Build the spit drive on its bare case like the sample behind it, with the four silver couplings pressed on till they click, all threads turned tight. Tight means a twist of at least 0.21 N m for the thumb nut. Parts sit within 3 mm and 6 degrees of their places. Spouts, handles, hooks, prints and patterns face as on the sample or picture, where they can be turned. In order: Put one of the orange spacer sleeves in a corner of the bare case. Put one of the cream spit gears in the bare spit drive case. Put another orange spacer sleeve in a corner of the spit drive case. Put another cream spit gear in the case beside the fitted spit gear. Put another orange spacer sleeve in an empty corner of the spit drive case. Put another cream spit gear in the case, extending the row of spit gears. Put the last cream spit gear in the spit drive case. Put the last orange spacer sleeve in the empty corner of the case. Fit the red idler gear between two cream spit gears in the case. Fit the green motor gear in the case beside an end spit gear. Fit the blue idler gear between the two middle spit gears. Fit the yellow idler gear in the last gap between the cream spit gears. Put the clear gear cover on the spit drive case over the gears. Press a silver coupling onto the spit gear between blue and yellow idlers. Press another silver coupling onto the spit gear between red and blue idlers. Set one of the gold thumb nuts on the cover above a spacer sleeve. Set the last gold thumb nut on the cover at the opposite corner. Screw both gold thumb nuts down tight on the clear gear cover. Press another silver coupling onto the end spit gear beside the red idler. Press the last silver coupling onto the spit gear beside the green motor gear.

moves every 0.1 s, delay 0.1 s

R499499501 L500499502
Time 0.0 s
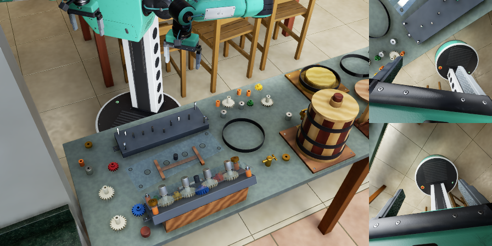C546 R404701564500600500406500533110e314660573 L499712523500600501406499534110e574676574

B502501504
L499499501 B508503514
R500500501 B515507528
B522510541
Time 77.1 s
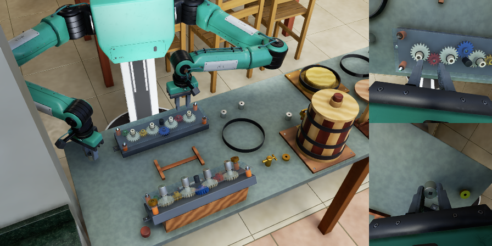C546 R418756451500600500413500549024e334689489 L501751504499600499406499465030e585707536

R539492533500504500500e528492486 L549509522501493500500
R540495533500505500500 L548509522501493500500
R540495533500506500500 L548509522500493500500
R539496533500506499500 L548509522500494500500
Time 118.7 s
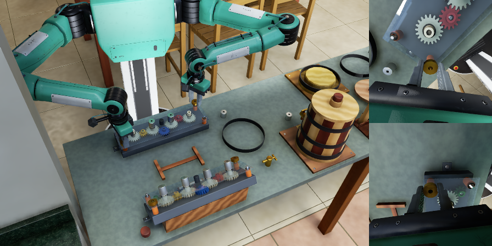C546 R443760467500600500463500593027e353690479 L511760521500600500433500574027e598691553

R500499500500551500500 L499500501500551501500
R500499500500551500500 L499500501501551500500
R500499500500551500500e500499500 L499500501501551500500e500496498
R500499500500551500500 L499500501501551500500
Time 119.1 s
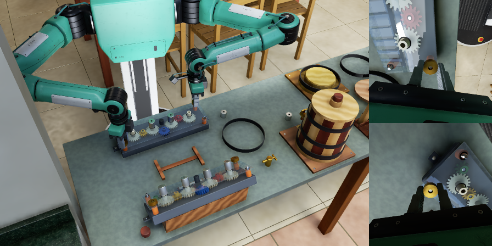C546 R443760467499600500531500595027e353691479 L511760521500600500495500600027e598691553

R500499500500551500500 L499500501501551500500
R500499500500551500500 L499500501501551501500e499497499
R500499500500551500500 L499500501501551501500
R500499500500551500500 L500500501501551500500
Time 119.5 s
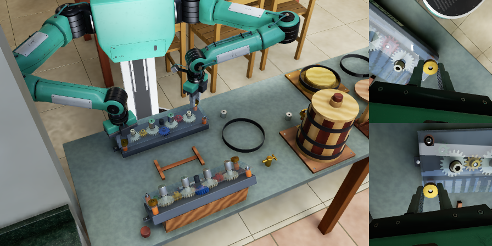C546 R443760467499600500589500546027e353691479 L511760521499600500567500574027e598689552

R500499500499551500500 L500500501500551500500
R499499500499551500500e501499500 L500500501500551500500e499496499
R499499500500551500500 L500500501500551500500
R499499500499551500500 L500500501500551500500
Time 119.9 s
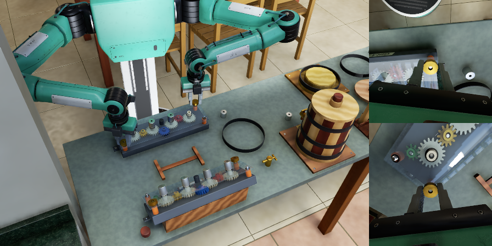C546 R443760467499600500592501460027e353691479 L511760521499600500600501495027e597687552

R499499500499551500500 L500500501501551500500
R499499500500551500500e501500500 L500500501501551500500e500497499
R499499500500551500500 L500500501500551500500
R499499500499548500500 L500500501500547500500
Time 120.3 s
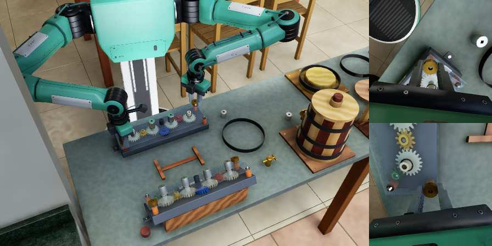C546 R443760467500600500537501407027e353692479 L511760521500600500567501426027e597687552

R499499500499529500500 L500500501500529500500
R499499500500510500500 L500500501500510500500
hold
hold
